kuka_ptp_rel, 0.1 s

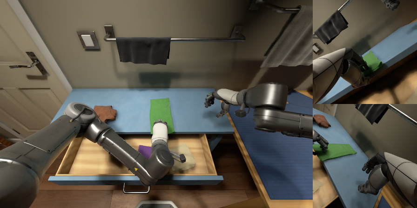R joints 36 84 -55 139 37 -46 54, 529 -266 947, 11 6 -99, 88 47 12, 47, tips 13 19 134, 25 82 135, 7 82 135, -11 83 132. L joints 60 21 -110 118 -12 -111 122, 488 -31 826, 50 0 -87, -87 0 -50, 24, tips 15 -31 134, 25 -70 135, 6 -72 136, -11 -70 131. Torso joints 714. Base. Head 0 47. Camera 134 -2 1412, 68 0 -73, 0 -100 0

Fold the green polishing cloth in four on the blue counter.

R: GRIP(46.9)
L: PTP_REL {A1 -0.17, A2 -0.36, A3 -0.69, A4 -0.50, A5 -1.28, A6 -0.70, A7 0.19}
L: GRIP(17.1)
L: SET_thumb({thumb_x -0.6, thumb_y -1.6, thumb_z -0.1})
L: SET_index({index_x 0.0, index_y 1.4, index_z 0.0})
L: SET_middle({middle_x 0.0, middle_y 2.0, middle_z -0.4})
L: SET_ring({ring_x 0.0, ring_y 1.0, ring_z 0.0})
